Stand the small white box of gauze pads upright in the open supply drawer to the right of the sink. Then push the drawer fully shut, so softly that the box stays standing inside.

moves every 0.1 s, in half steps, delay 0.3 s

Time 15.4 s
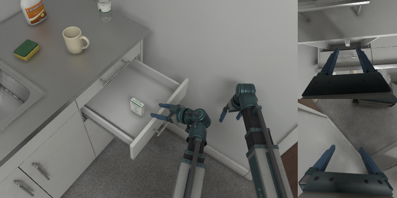C555 R608777417500600500401500483080e609714392 L515748410431554549442500419056e551714355

L495530504487500482500
L496514501
hold
hold
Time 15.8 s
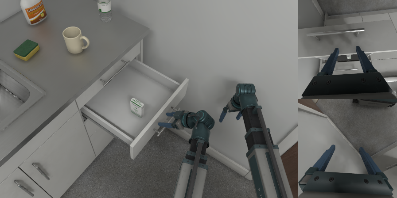C555 R608777417500600500401500483080e609714392 L522759406443571541442500419056e551714355

L492498503
L484498509500500500500
L480498513
L476498515
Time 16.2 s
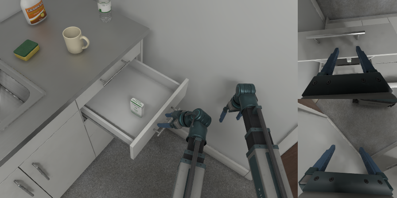C555 R608777417500600500401500483080e609714392 L521760406445574539442500419056e549714357

L470498523
L458498531
L444498539
L438496544
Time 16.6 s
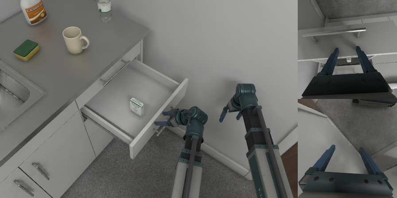C555 R608777417500600500401500483080e609714392 L517761409446574539442500418056e546714359

L433496548
L433496548
L433496548
L435496546
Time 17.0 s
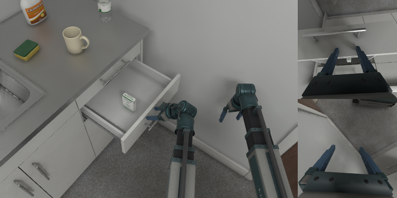C555 R608777417500600500401500483080e609714392 L506761417446574539442500418056e538714367

L435496546
L435496546
L435496546
L435496546
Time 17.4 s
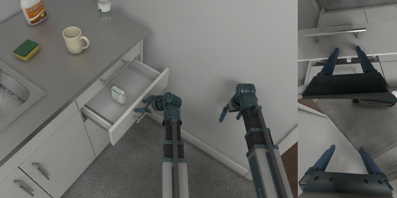C555 R608777417500600500401500483080e609714392 L491761427446574539442500418056e526714377

L435496546
L435496546
L436496545
L441496542
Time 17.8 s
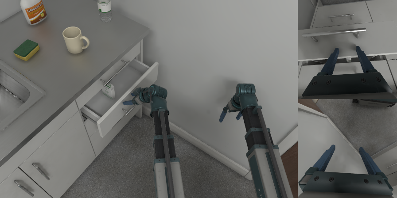C555 R608777417500600500401500483080e609714392 L475761438446574539442500418056e511714390

L451496534
L459496528
L468496521
L476496515
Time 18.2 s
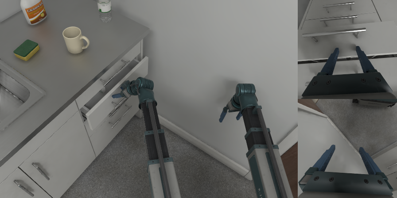C555 R608777417500600500401500483080e609714392 L463761447446574539442500418056e502714398

L483496510
L486496508
L492496506
L495496504
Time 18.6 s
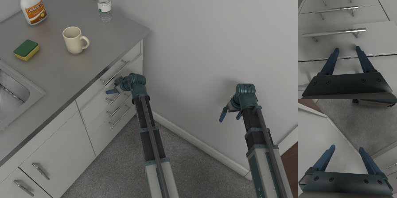C555 R608777417500600500401500483080e609714392 L456761452446574539442500419056e496714403

L495496504
L494496502
hold
hold
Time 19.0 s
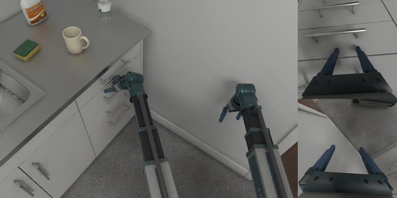C555 R608777417500600500401500483080e609714392 L453761454445574539442500419056e494714405

L508496494
L522496483
L545496466
L560496453
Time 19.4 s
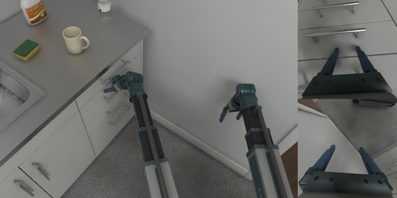C555 R608777417500600500401500483080e609714392 L453761454445574539442500418056e494714405

L566496448
L562498453
L546498465
L529498478
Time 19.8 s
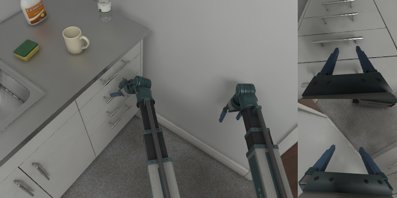C555 R608777417500600500401500483080e609714392 L464761446445574539442500418056e501714398

L513498490
hold
hold
hold
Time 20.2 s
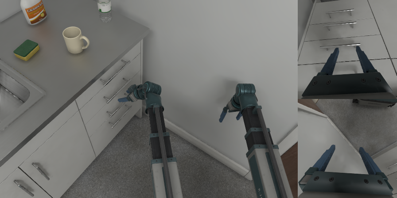C555 R608777417500600500401500483080e609714392 L473761440445574539442500419056e510714391

hold
hold
hold
hold
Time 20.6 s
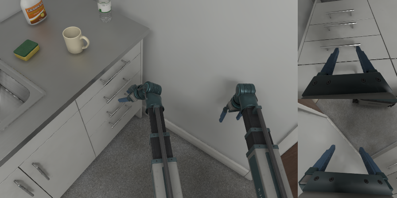C555 R608777417500600500401500483080e609714392 L473761440445574539442500419056e511714390

hold
hold
hold
hold
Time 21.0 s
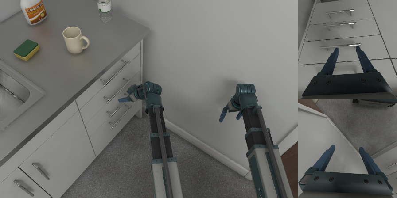C555 R608777417500600500401500483080e609714392 L473761440445574539442500419056e511714390

done
